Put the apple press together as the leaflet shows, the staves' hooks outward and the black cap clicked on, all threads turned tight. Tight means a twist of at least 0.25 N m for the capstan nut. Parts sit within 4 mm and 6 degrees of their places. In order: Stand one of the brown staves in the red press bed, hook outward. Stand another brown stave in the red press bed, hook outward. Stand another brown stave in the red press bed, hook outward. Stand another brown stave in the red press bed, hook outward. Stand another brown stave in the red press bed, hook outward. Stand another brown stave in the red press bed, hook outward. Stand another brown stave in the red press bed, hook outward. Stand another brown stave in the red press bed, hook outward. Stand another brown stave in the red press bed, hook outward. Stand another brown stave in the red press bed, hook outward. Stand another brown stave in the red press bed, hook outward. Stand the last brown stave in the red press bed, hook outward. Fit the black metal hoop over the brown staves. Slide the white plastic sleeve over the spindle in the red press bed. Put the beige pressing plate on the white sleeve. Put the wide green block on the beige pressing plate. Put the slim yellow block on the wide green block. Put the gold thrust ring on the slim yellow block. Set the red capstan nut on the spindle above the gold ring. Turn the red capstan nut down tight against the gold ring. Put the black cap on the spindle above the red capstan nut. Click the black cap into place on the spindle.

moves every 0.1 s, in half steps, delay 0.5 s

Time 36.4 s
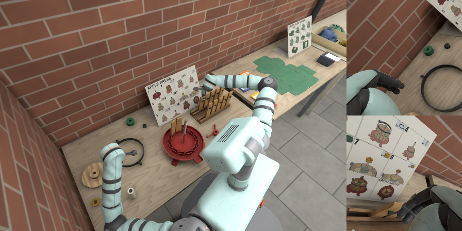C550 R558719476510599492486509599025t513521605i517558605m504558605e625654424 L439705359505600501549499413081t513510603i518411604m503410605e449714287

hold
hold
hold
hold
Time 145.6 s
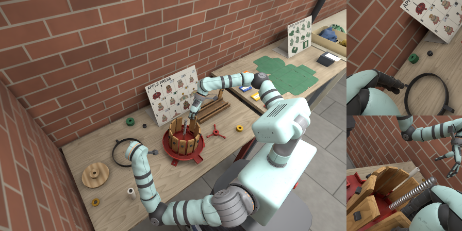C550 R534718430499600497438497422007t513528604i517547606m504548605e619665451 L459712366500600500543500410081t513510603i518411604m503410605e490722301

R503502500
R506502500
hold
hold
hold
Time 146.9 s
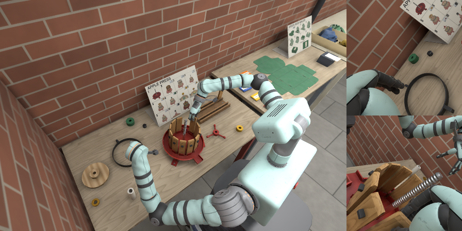C550 R534720430500600498436498423007t513528604i517547606m504548605e619666452 L460712366500600500543500410081t513510603i518411604m503410605e490722301

R501510499
R503512500
R503512500
R501512499
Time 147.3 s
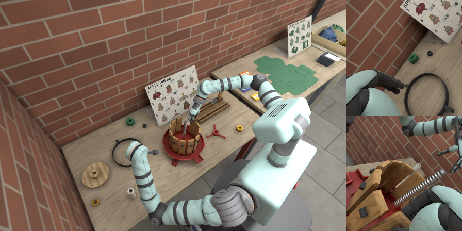C550 R534723430500600498435498424007t513528604i517547606m504548605e619667452 L460712366500600500543500410081t513510603i518411604m503410605e490722301

R501512499
R501512499
R501508499
hold
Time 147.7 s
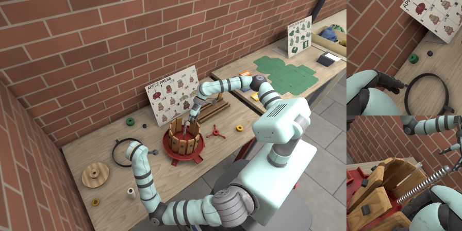C550 R534725430500600498435498424007t513528604i517547606m504548605e619669452 L460712366500600500543500410081t513510603i518411604m503410605e490722301

hold
Rt501506499i500496499m500498500
Rt500499500i500499500m500499500
Ri500501500m500501500
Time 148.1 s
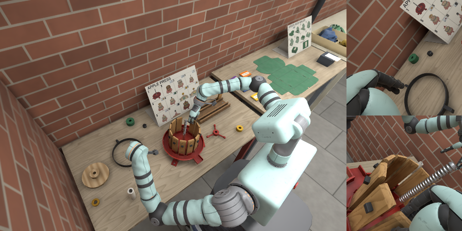C550 R534727430500600498435498424007t513528604i517547606m504548605e618670452 L460712366500600500543500410081t513510603i518411604m503410605e490722301

Rt500499500i500502500m500502500
Rt500499500i500503500m500503500
Rt500498500i500503500m500503500
Rt500493500i500509500m500508500
Rt500495500
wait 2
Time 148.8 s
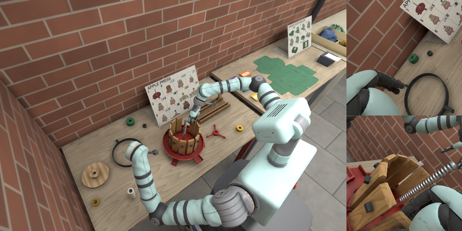C550 R534727430500600498435498424011t512526605i517549606m504550606e618670452 L460712366500600500543500410081t513510603i518411604m503410605e490722301

hold
hold
hold
hold
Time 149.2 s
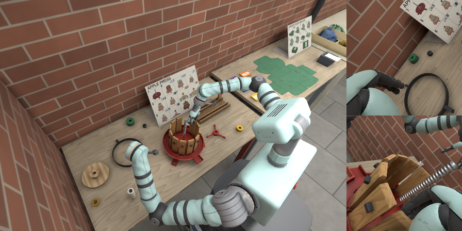C550 R534727430500600498435498424024t512521605i517558606m504557606e618670452 L460712366500600500543500410081t513510603i518411604m503410605e490722301

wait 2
R501488499
R501464499
R506454505501504501500
R513462515501512501500
R523478531503526503500e540470504
R535496556506544505500e563472505
R549506577509556505500e578472503
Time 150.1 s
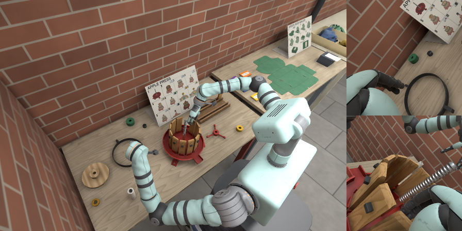C550 R534725430500600498435498424025t512521605i517558606m504558606e619668452 L460712366500600500543500410081t513510603i518411604m503410605e490722301

R559510586509558505500
R564512590509556502500
R565510592509552502500
R565510592509548502500
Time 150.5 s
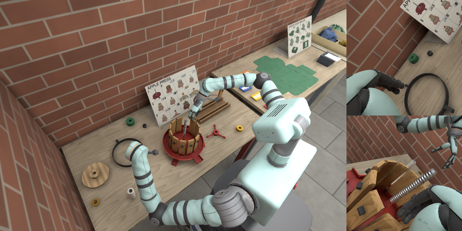C550 R537718436498600500425499434025t512521605i517558606m504558606e628662453 L459712366500600500543500410081t513510603i518411604m503410605e490722301

R567510590508548500500e549482488
R565508589510548498500
R565506589510548498500
R565508592510548498500
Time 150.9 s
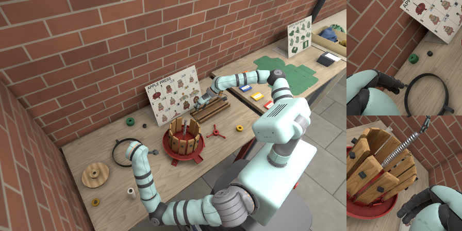C550 R550720455497600508404499472025t512521605i517558606m504558606e645658452 L460712366500600500543500410081t513510603i518411604m503410605e490722301

R564508593508548497500
R564506590510548495500
R564506590510548495500
R563506592508550494500e493500502
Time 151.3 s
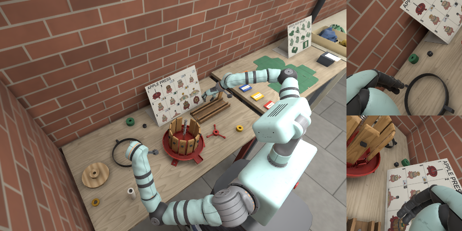C550 R565721476500599514400499508025t512521605i517558606m504558606e655655449 L460712366500600500543500410081t513510603i518411604m503410605e490722301

R563508592508552494500e482498505
R556508584508550494500
R549508568507544493500
R534510549505532494500
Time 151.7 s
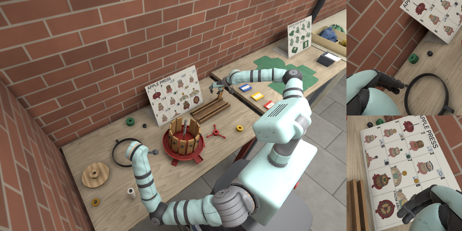C550 R579723496508598519410499543025t512521605i517558606m504558606e659656448 L460712366500600500543500410081t513510603i518411604m503410605e490722301

R518514527504518496500
R508514510
R503508503501502499500
hold
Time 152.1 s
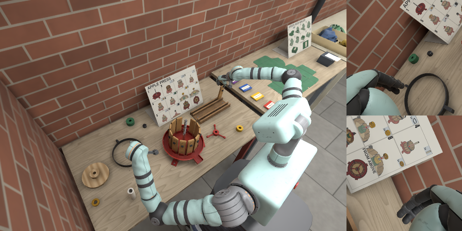C550 R592724515519596518432500573025t512521605i517558606m504558606e655656450 L460712366500600500543500410081t513510603i518411604m503410605e490722301

R500500497
hold
hold
hold
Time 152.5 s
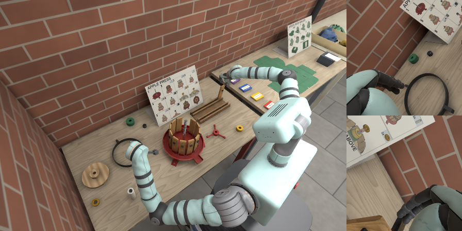C550 R596727521524596517441500581025t512521605i517558606m504558606e653658450 L460712366500600500543500410081t513510603i518411604m503410605e490722301

R498500496
hold
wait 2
R501522499
R503542497t500502500i501498500m500498500
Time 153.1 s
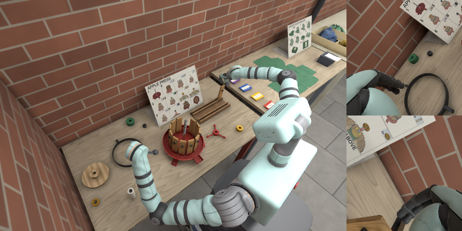C550 R596727521524596517441500581025t512521605i517558606m504558606e652658451 L460712366500600500543500410081t513510603i518411604m503410605e490722301

R501548499
R501544499t500504500i500495500m500497500
R501528499t500506500i500493500m500494500
Rt500506500i500492500
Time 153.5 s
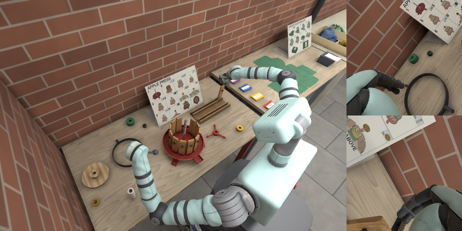C550 R596728521524596517441500581025t512521605i517558606m504558606e652659451 L460712366500600500543500410081t513510603i518411604m503410605e490722301

Rt500506500i500492500m500494500
R503500497t500505499i500492499m500494499
Rt500501500i500496499m500494500
Rt501504499i500495499m500499500
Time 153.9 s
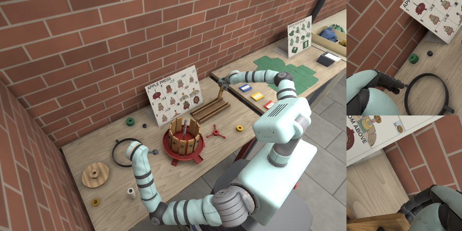C550 R596737521524596517441500581017t512525605i518554606m504554606e650662452 L460712366500600500543500410081t513510603i518411604m503410605e490722301

Rt501510497i499494498m500500499
Rt501514496i499492497m500499498
Rt501514495i499491496m500497498
R501496499
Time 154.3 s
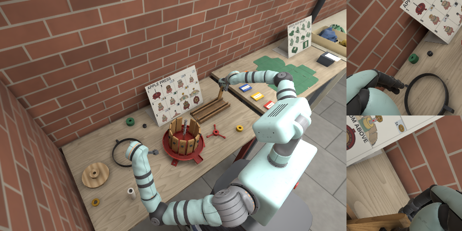C550 R596737521524596517441500581008t512527605i518547606m504548606e650662452 L460712366500600500543500410081t513510603i518411604m503410605e490722301

R501474499t502512496
R498452496500498500500
R488452486500490500500
R476464473500478500500e508480494
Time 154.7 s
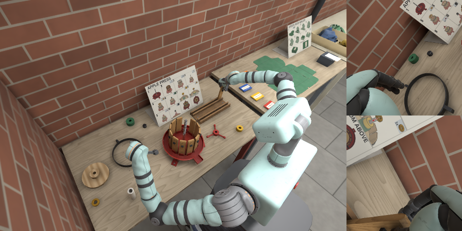C550 R596737521524596517441500581007t512529605i518547606m504549605e650662452 L460712366500600500543500410081t513510603i518411604m503410605e490722301

R454474453500460500500e510480492
R434482432500442500500e510490495
R424486420500432500500e506494497
R418488412499428501500e493498502
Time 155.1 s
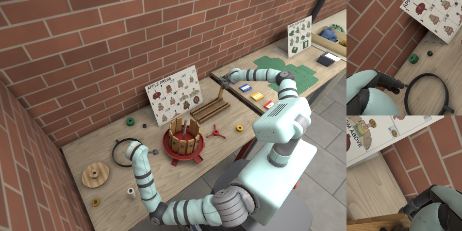C550 R595729520523596518439500579007t512529604i518547606m504549605e653659451 L460712366500600500543500410081t513510603i518411604m503410605e490722301

R416490411499426501500e485504505
R415492409499426501500e476510508
R415492409499428501500
R416490411499428501500
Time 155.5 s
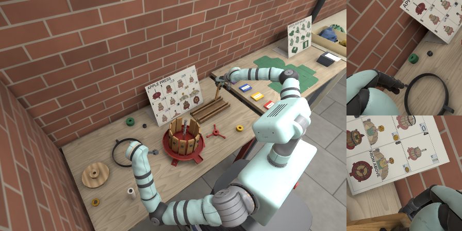C550 R582725507515595526413500549007t512529604i518547606m504549605e655656450 L460712366500600500543500410081t513510603i518411604m503410605e490722301

R416490411499428501500
R416490411499428501500
R416490411499426501500e427532509
R419488410499426501500e415528504
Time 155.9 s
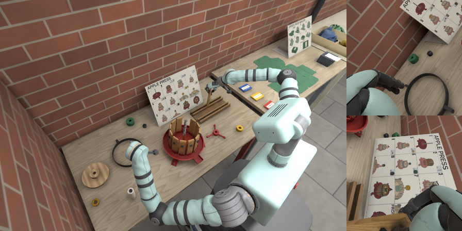C550 R563722488499595530400500497007t512529604i518547606m504549605e650658451 L460711366500600500543500410081t513510603i518411604m503410605e490722301

R425486407499426501500e411526497
R432484403499426501500e406532490
R448486402499432501500e417540487
R466490410499440501500e433538485
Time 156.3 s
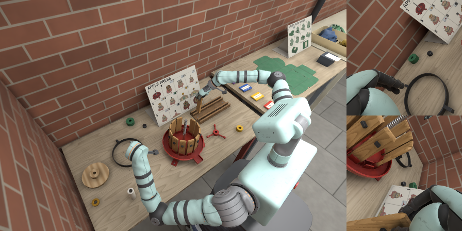C550 R544720469483596524417500445007t512529604i518547606m504549605e637665453 L460712366500600500543500410081t513510603i518411604m503410605e490722301

R479496425500452500500e445534486
R486500441500466500500e458524486
R494514465500482500500
R499524486500492500500
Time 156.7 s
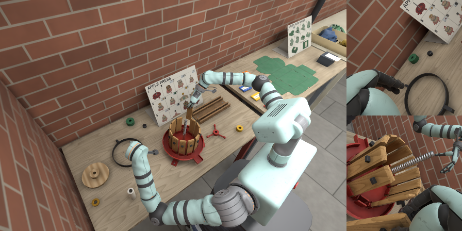C550 R528716448473596511458499409007t512529604i518547606m504549605e619671452 L459712366500600500543500410081t513510603i518411604m503410605e490722301

R503518497
hold
hold
hold
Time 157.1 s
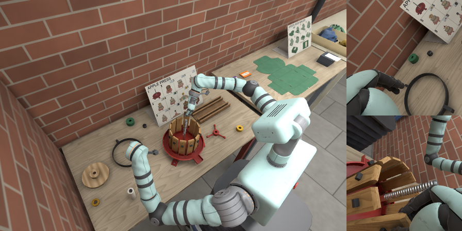C550 R524717435471596503484499401007t512529604i518547606m504549605e610677449 L459712366500600500543500410081t513510603i518411604m503410605e490722301

hold
hold
R503502500
hold
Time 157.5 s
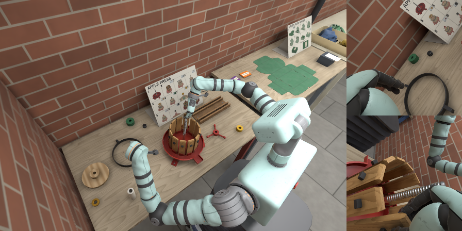C550 R524719434471596503485498401007t512529604i518547606m504549605e610678449 L460712366500600500543500410081t513510603i518411604m503410605e490722301

hold
R504500498
hold
R503502500500502500500
R501506499497508500500
R501508499497512500500
R503510500
R504510498
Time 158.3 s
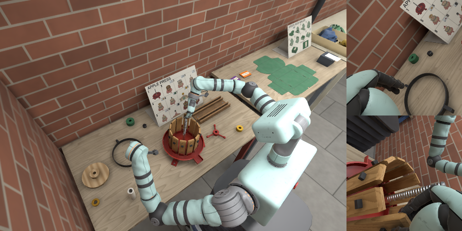C550 R525719434471596503485498401007t512529604i518547606m504549605e610678449 L460712366500600500543500410081t513510603i518411604m503410605e490722301

R501512499
R501512499
R501512499500502500500
R503512500
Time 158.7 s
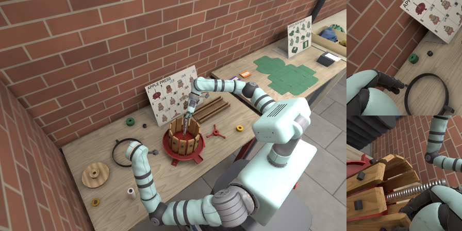C550 R525720435471596503479497402007t512529604i518547606m504549605e611679450 L460712366500600500543500410081t513510603i518411604m503410605e490722301

R504512498
R501510499
R501510499
R501512499
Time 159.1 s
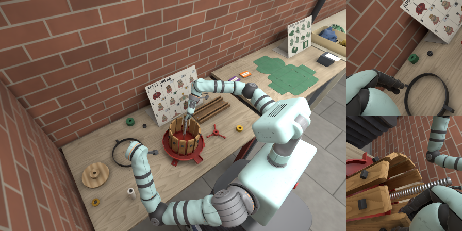C550 R525723434471596503479497402007t512529604i518547606m504549605e612681450 L459712366500600500543500410081t513510603i518411604m503410605e490722301

R501512499
R501510499
R504506498
R504504498
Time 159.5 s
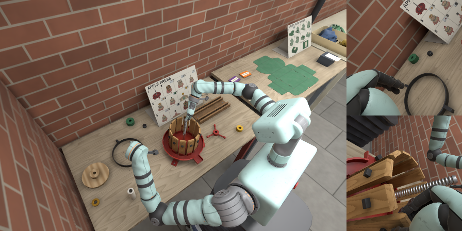C550 R525725434471596503478497402007t512529604i518547606m504549605e612682450 L460712366500600500543500410081t513510603i518411604m503410605e490722301

hold
hold
Rt501506498i500495498m500498499 L502510507497516500500t500495501i500505501m500506500
Rt501500500i500500501m500499500 L501520514494534497500t500489501i500511501m500511500
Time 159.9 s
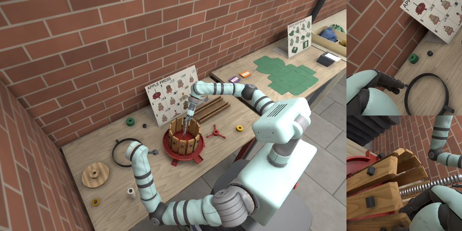C550 R525727434471596503478497402007t512529604i518547606m504549605e612683449 L460712366500600500543500410081t513510603i518411604m503410605e490722301

Rt500499500i500501500m500501500 L501532520491552498500t500489501i500512501m500512500e500496530
R500498500t500499500i500502499m500502500 L501540525489564498500t500488500i500511500m500512500e499494540
R500474500t500498500i500502499m500503500 L502542531487570499500t500489500i500511500m500512500e498486544
R503452500500502500500t500498500i500503500m500503500 L503544532487570502500t500489500i500511500m500512500e492478539
R513452506500512500500t501493500i500510500m500508500 L503546530487570505500t500488500i500511500m500512500e490474534
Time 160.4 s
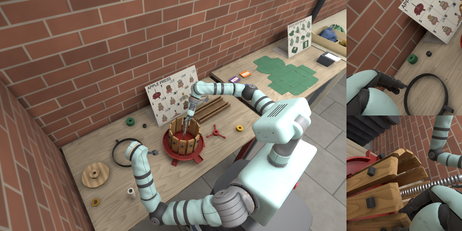C550 R525727434471596504478497402007t512528605i518547606m504549605e612683450 L460713367501600499536499407081t513508604i518414605m503414605e490722303

R526464516498526496500t501495500 L503548530489570506500t500494500i500502500m500502500e490470537
R541476529497546492500 L504546531489570506500t501479495i500512497m500506498e493468540
R555488544497562492500i500502500 L504546531490570508500t500499500i500503500m500503500e495468544
R565496551495570490500 L504548531492570509500t500496500i500505500m500503500e502474548
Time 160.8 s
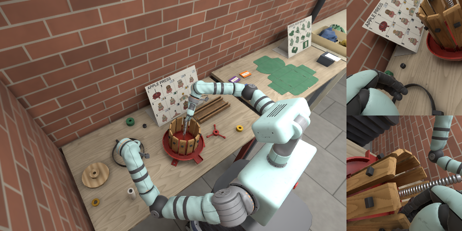C550 R525723435471596504478497402012t512526605i518550606m504551605e612680450 L459722373499599489487489401051t513493605i518430606m504429605e489719311

R568494553492570490500 L504548531492570512500t502483495i499513497m500508499e507476549
R568494553491570492500 L503548530495570514500t500503500i500499500m500500501e512482552
R569494555491572492500 L503546527496570513500t499507501m500498501e521488554
R571494556490572493500 L503544524498570514500e527494551
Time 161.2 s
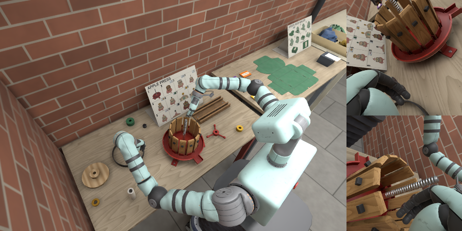C550 R531716440477597510453498412025t513521605i518559606m504558605e625674453 L459732380488598483440480423025t513477603i518441604m504438604e488713319

R569494558488572495500 L503544524499570516500e526498545
R568496556488570495500 L502542521501566514500e521502533
R568496553489570498500 L502540518501558511500i500499500
R565494551489570501500 L501538511502536507500
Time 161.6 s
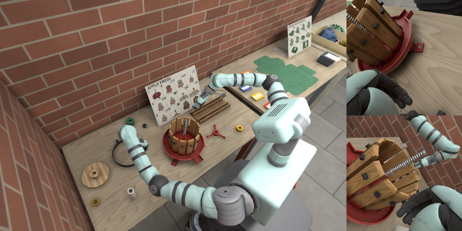C550 R546715452490599513414498449025t513521605i518558606m504559605e644666453 L459743387472595489411470465017t514473603i517446604m504442605e491709331

R559494548489568501500 L500534503503516503500
R546496536492554500500 L501522499
R532498524496538502500
R516500512497520500500
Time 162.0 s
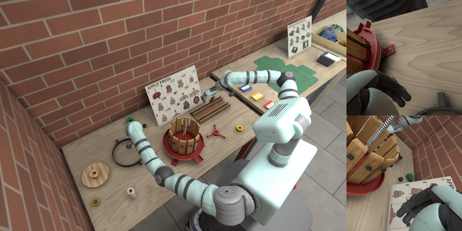C550 R562713465499600508400499501025t513521605i518558606m504559605e658659449 L459752393462592505409461513029t512482604i518440605m504439606e496709338

L500500497
R500500497
hold
hold
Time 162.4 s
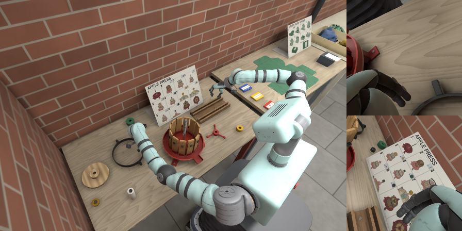C550 R573712474500600500410500544025t513521605i518558606m504559605e665657446 L459758394461591510412459523030t512482604i518439605m504439606e497710339

hold
R500502497
R498502496
hold
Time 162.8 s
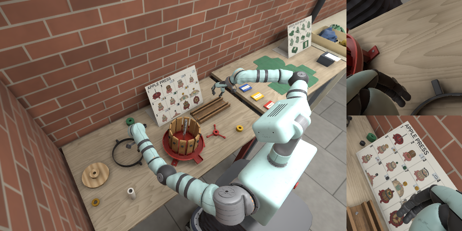C550 R574712475500600499413500549025t513521605i518558606m504559605e666657446 L459758394461591511412459523030t512482604i518439605m504439606e497710339

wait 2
L503520500499500501500
L503540500t500498500i500502500m500502499
L503548500t501493499i500504499m500503499
L501544499t500498500i500501500m500503500
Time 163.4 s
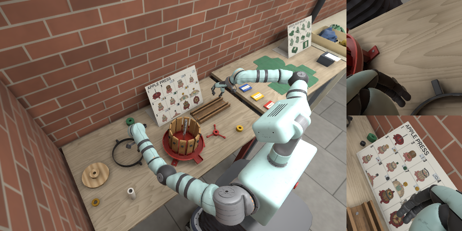C550 R574712475500600499413500549025t513521605i518558606m504559605e665657446 L459758394461591511412459523030t512482604i518439605m504439606e497710339

L500526497t500496500i500504500m500504500
Lm500504501
Lt500497500m500505500
Lt500497500i500503500m500505500
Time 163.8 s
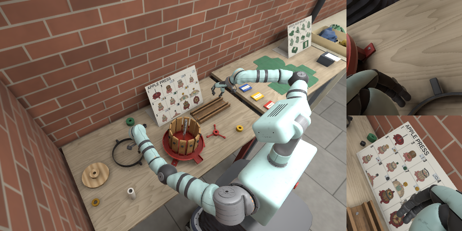C550 R574712475500600499413500549025t513521605i518558606m504559605e665657446 L459765394460591510412459523026t513480604i518441605m504441605e498711340

Lt500497500i500504500m500506499
Lt500497500m500505500
Lt500497500i500504500m500505500
Lt500497500i500504500m500505500
